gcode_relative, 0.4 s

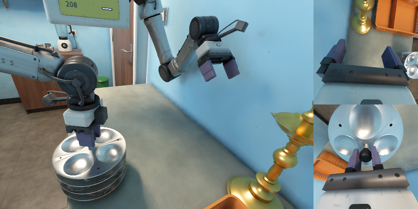R 447 -78 163, 0 0 -100, -87 50 0, 28. L 491 317 327, 72 0 -70, 0 -100 0, 94. Camera 793 -79 448, -76 44 -48, 45 89 9

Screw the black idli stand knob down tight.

T1 G91 G1 X-0.6 Y0.3 Z-0.1 A0.1 B0.0 C-50.2 S0.0
T2 G91 G1 X0.0 Y0.1 Z0.0
